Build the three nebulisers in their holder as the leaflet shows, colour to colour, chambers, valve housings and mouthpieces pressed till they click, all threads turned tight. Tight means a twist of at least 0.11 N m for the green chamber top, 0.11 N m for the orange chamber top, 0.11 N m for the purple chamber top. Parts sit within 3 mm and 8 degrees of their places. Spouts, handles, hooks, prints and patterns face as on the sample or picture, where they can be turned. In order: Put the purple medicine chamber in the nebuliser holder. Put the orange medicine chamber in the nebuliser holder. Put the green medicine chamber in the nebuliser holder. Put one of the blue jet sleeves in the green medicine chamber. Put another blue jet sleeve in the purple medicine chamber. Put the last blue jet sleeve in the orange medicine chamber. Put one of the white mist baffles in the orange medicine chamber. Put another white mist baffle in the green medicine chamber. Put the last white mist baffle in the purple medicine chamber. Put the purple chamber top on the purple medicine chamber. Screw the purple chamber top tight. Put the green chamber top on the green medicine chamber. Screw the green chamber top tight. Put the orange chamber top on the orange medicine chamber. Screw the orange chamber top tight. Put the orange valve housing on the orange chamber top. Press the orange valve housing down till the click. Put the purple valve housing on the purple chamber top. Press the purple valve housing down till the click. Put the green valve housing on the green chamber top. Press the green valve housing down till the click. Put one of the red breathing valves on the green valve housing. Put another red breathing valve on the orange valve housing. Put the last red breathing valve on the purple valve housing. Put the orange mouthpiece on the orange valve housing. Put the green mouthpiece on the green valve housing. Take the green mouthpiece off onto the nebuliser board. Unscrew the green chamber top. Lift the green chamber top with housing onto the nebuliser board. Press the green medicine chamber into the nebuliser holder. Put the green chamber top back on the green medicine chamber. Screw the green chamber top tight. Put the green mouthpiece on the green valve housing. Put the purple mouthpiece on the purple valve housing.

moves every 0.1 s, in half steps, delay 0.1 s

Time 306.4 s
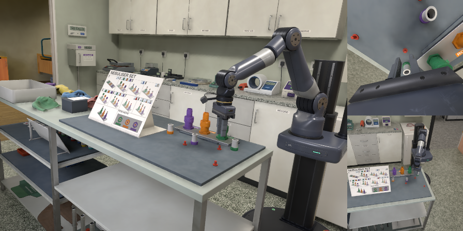C515 R551583515501600499469501595024e617482547

R502498502
hold
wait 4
R502514502
R502528500
R500538500
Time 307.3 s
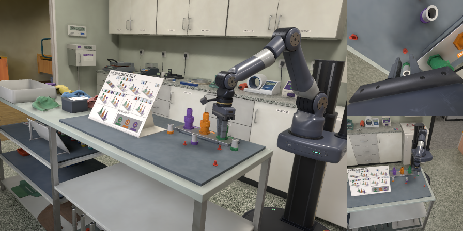C515 R551584515501600499469501595024e616482547

R500540500
R500540502
R502536502
R502526502500500502500
R502516500
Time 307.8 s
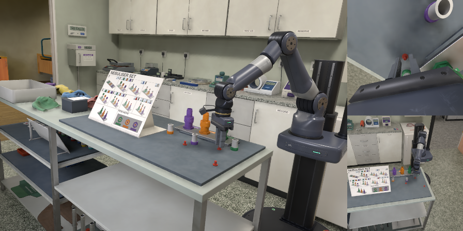C515 R551596515501600499469501595024e612486545

R500506500
hold
hold
R502498502500500500476
hold
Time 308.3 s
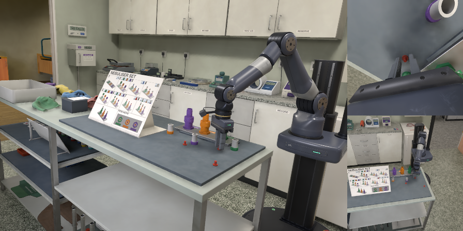C515 R551597515500600499469501595024e612487544

hold
hold
hold
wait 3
R500480500
R500460502
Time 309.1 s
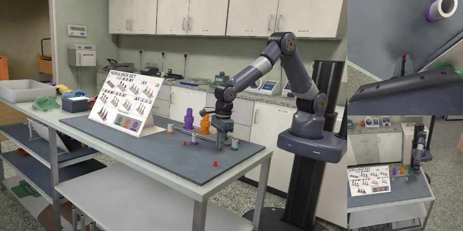C515 R551597515500600499469500595007e612487544

R504432506
R506414516500502500500
R510406534500504500500
R514410550500506500500
R520422566500506500500
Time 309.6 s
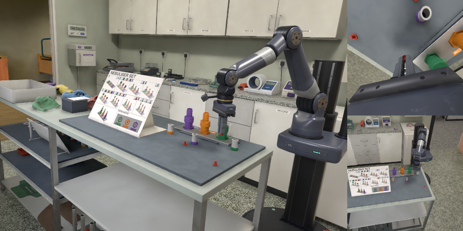C515 R552579519499600499470501595007e619479549

R524434578500506500500
R524452582
R522470578500502498500
R516494556
R510512530
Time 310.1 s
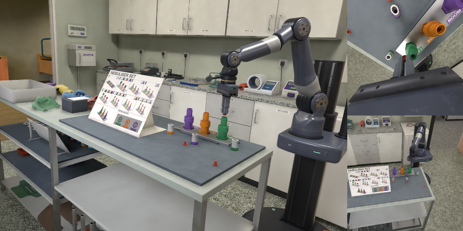C515 R557564536499600499474501596007e631470561

R504514512
hold
hold
hold
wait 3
R502498502500500506500
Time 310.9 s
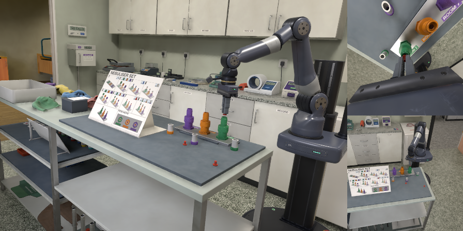C515 R559566542500600499474501597007e632469562

R502498502498500510500
R502496500496500512500
R502498500498500510500
hold
R502500502500500502500
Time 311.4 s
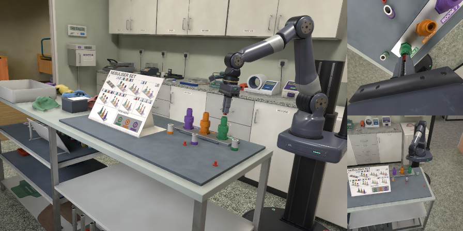C515 R559565542493600497474501597007e636468563

hold
hold
hold
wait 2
R500506500
R500514500
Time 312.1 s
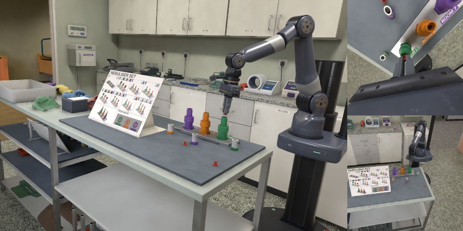C515 R559565543491600497474500597007e636467563

R502518500
R502514500
R502508502
hold
hold
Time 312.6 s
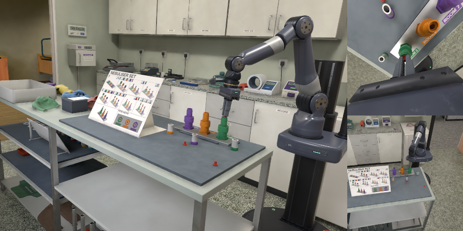C515 R559569543491600497474500597007e635468563

hold
R502500500500500500510
R502500500500500500509
hold
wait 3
R500484500
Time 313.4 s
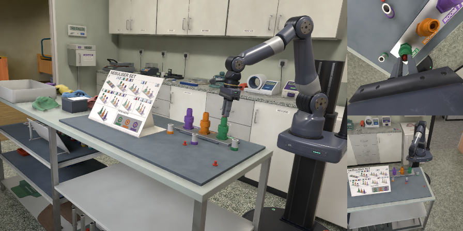C515 R559569543491600497474500597016e635468563

R498470496500500500508
R494470476
R488480452500500498500
R480496430
R475508414500498498500
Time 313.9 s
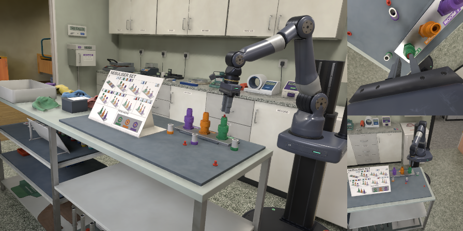C515 R558564537492600497474500597024e635468561

R475518406500498496500
R473522404500498496500
R473526406500496496500
R475526406500496496500
R475526406500498496500
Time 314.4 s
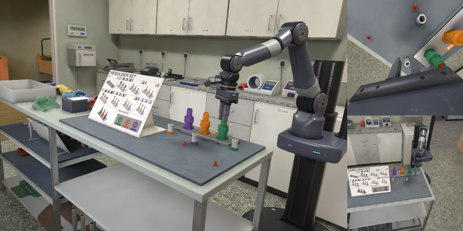C515 R551568512495600498472500596024e623477549

R475528408500498498500
R475530410500496498500
R475530410502496496500
R475532414
R480532424
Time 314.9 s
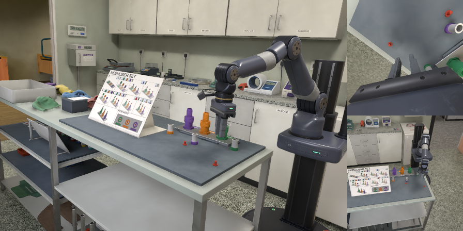C515 R544576487499600500469500595024e612493533

R486528448498500500500
R494522474
R498512490
R500504498
hold
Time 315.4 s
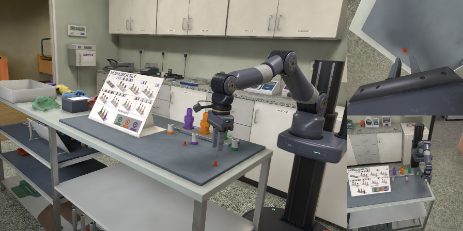C515 R541583475500600500469500595024e607506525

hold
hold
hold
hold
R500496504
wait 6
R502512502
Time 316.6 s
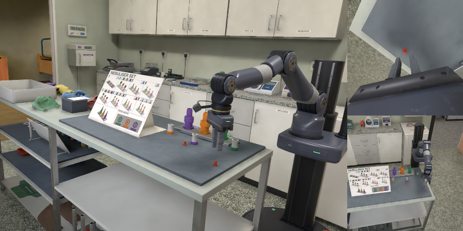C515 R541583475500600499469501595024e607506525

R502528500
R502538500
R502540502
R502540502
R500534502
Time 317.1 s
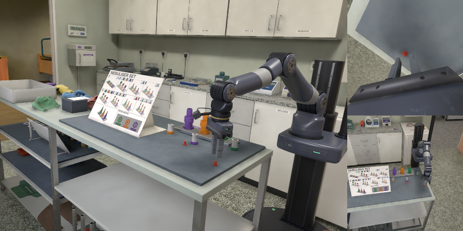C515 R541589475500600499469501595024e606508524

R502524500
R502516502
hold
R500500502
R500498502500500500476
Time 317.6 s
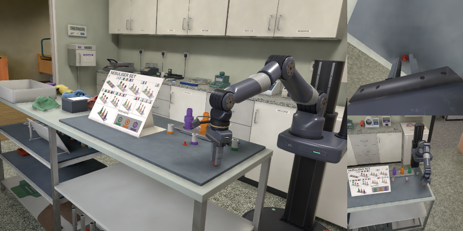C515 R541597475500600499469501595024e605510523

hold
hold
hold
hold
hold
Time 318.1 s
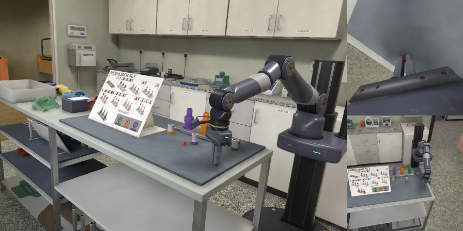C515 R541597475500600500469500595008e605511523

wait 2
R502482502
R502464506
R502456528
R500456552
R500456576500504500500
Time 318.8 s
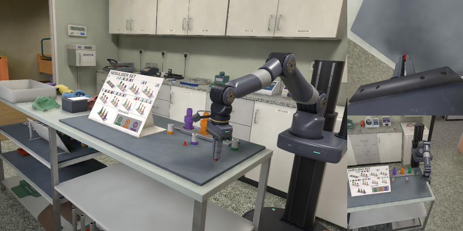C515 R541591477500600500469500595008e606506525

R501458594500508500500
R501458600500508500500
R501460600500508500500
R501462602502508498500
R501462604502510498500
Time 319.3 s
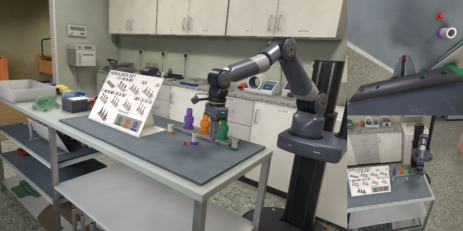C515 R541580501500600499475501597008e610491539

R503464600500510500500
R503462602500508500500
R501462602502508500500
R501466600502508500500
R501468600500508500500
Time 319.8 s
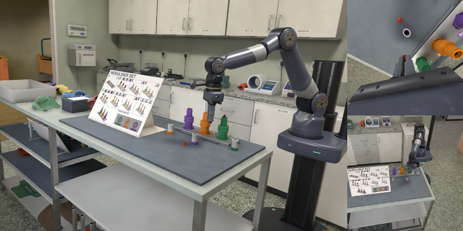C515 R540570529500600499483501599008e615481554

R501470600500508500500
R501476596500508500500
R503484588502506500500
R502498562
R500508536
